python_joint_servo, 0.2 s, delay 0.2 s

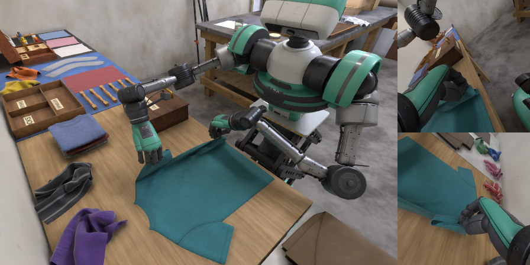R joints 74 29 -51 71 82 -87 -47, 590 -129 103, -2 -14 -99, 18 97 -14, 0, tips 16 48 121, 21 57 125, 5 56 124, -12 51 122, -28 54 109. L joints 44 27 -62 127 58 -66 -11, 288 -110 49, -1 -20 -98, 0 98 -20, 0, tips 15 -52 119, 22 -55 124, 4 -52 123, -12 -51 122, -28 -52 109. Torso joints 226. Base. Camera 827 369 641, -51 -59 -63, -75 66 0
right.servo_j([1.298, 0.508, -0.883, 1.240, 1.426, -1.525, -0.819])
right.gripper.move(0.000)
right.move_thumb(0.016, 0.048, 0.121)
right.move_index(0.021, 0.057, 0.125)
right.move_middle(0.005, 0.056, 0.124)
right.move_ring(-0.012, 0.051, 0.122)
right.move_little(-0.028, 0.054, 0.109)
left.servo_j([0.772, 0.468, -1.088, 2.212, 1.009, -1.146, -0.195])
left.gripper.move(0.000)
left.move_thumb(0.015, -0.052, 0.119)
left.move_index(0.022, -0.055, 0.124)
left.move_middle(0.004, -0.052, 0.123)
left.move_ring(-0.012, -0.051, 0.122)
left.move_little(-0.028, -0.052, 0.109)
torso.move(0.226)
base.move(0.000, 0.000, 0.000)

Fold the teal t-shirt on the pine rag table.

right.servo_j([1.305, 0.490, -0.894, 1.241, 1.408, -1.523, -0.801])
right.move_thumb(0.021, 0.080, 0.099)
right.move_index(0.020, 0.032, 0.113)
right.move_middle(0.005, 0.044, 0.119)
right.move_ring(-0.012, 0.052, 0.122)
left.servo_j([0.765, 0.487, -1.078, 2.223, 1.021, -1.134, -0.208])
left.move_thumb(0.021, -0.080, 0.099)
left.move_index(0.019, -0.032, 0.113)
left.move_middle(0.005, -0.043, 0.119)
